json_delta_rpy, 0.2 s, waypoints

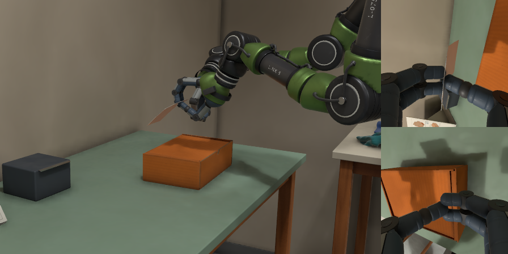R 631 -94 123, 5 47 -88, 6 -88 -47, 0, tips 0 -4 129, 12 4 130, -12 4 130. L 609 68 198, 91 2 -42, -42 0 -91, 0, tips 0 7 128, 12 -7 130, -12 -7 130. Base. Camera -36 1316 455, 42 -88 -22, -90 -44 3

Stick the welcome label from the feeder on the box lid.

{"right": {"position": {"x": 0.1, "y": -0.1, "z": -0.1}, "thumb": {"thumb_x": 0.0, "thumb_y": 0.6, "thumb_z": -0.3}, "index": {"index_x": 0.0, "index_y": -0.7, "index_z": -0.3}, "middle": {"middle_x": 0.0, "middle_y": -0.7, "middle_z": -0.4}}, "left": {"position": {"x": -26.5, "y": -50.7, "z": -18.6}, "rotation": {"roll": -0.5, "pitch": 0.4, "yaw": 0.5}, "thumb": {"thumb_x": 0.0, "thumb_y": -3.2, "thumb_z": -1.8}, "index": {"index_x": 0.0, "index_y": 3.0, "index_z": -1.5}, "middle": {"middle_x": 0.0, "middle_y": 3.0, "middle_z": -1.5}}, "base": {"forward": 0.1, "left": -0.1, "turn_left": 0.0}}
